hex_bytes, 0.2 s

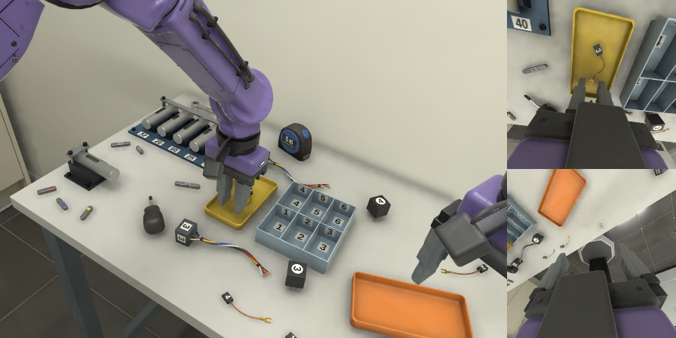R 231 328 217, 0 100 0, 58 0 -82, 94. L 3 514 537, -1 100 -1, 84 1 -54, 24. Base. Camera 544, 5 63 77, 100 -8 0

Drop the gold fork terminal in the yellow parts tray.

8008008008008008000008227FE603800800800BF5800800800
